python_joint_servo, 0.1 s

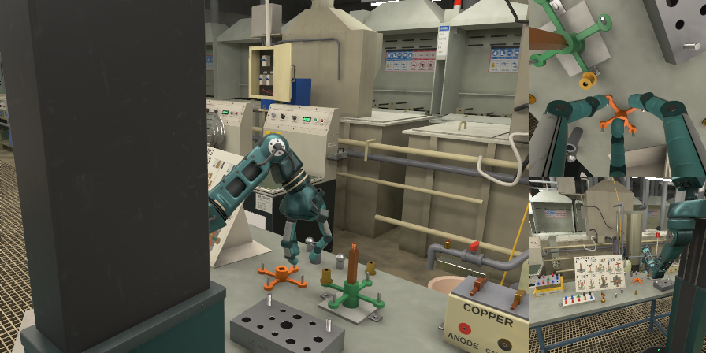R joints 102 28 97 -28 -95 -143, -67 -456 100, 0 0 -100, 85 52 0, 35, tips 0 -25 152, 22 13 152, -22 13 152. Torso joints 718. Base. Camera -565 269 491, 62 -75 -24, -77 -64 1
arm.servo_j([1.774, 0.494, 1.691, -0.491, -1.651, -2.495])
arm.gripper.move(0.035)
arm.move_thumb(0.000, -0.025, 0.152)
arm.move_index(0.022, 0.013, 0.152)
arm.move_middle(-0.022, 0.013, 0.152)
torso.move(0.718)
base.move(0.000, 0.000, 0.000)

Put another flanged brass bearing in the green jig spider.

arm.servo_j([1.699, 0.393, 1.863, -0.494, -1.724, -2.526])
arm.move_middle(-0.022, 0.012, 0.152)
